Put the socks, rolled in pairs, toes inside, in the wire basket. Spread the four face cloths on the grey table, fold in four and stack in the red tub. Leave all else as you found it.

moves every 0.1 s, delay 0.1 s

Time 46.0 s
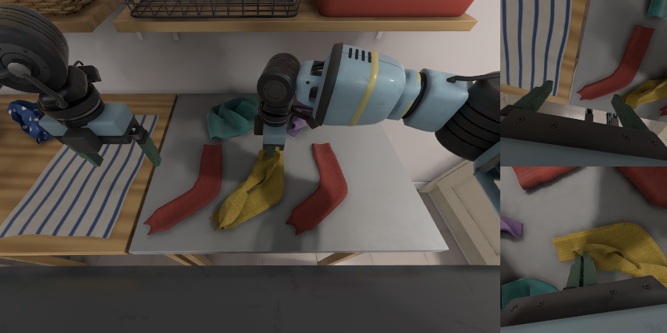C556 R518604334500600500492500400003e586544300 L440580309500600500600500500110e374520269 E500556

hold
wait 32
R501502499
R503505498500499500500
R505508496
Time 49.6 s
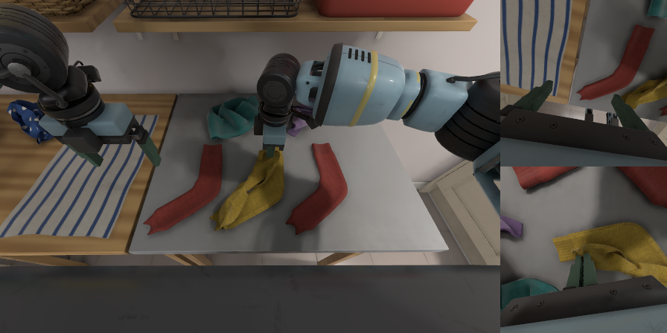C556 R518605333500600500492500400003e587544300 L440580309500600500600500500110e374520269 E500556

R506510495499499500500
R506512495
R506512495500499500500
R504509496e503500499
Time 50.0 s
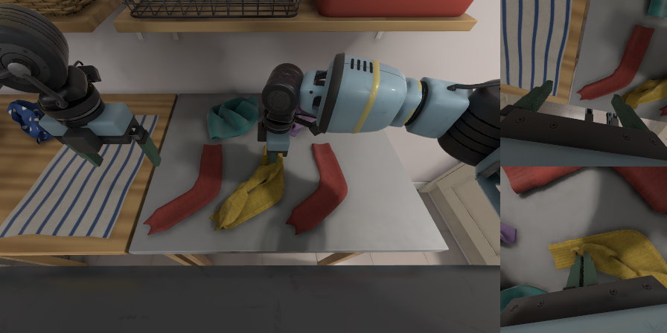C556 R520609332500600499494499400003e589547299 L440580309500600500600500500110e374520269 E500556

R503506498
hold
R501501499
hold
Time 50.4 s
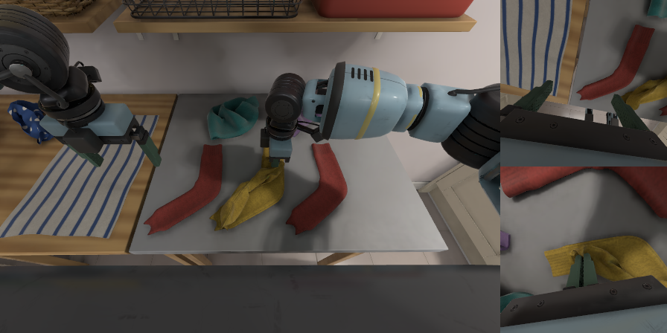C556 R521612331500600500494500400003e590547299 L440581309500600500600500500110e374520269 E500556

hold
hold
R500500502500500500510
R500500503500500500521
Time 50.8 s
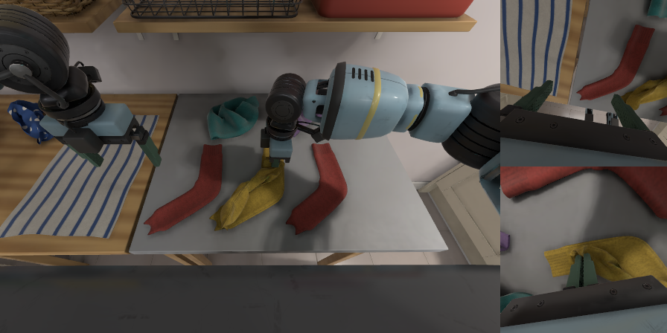C556 R521612330500600500494500400005e591547299 L440581309500600500600500500110e374520269 E500556

R499500505
R499499506500500500509
R500499506
R500499507500499500504
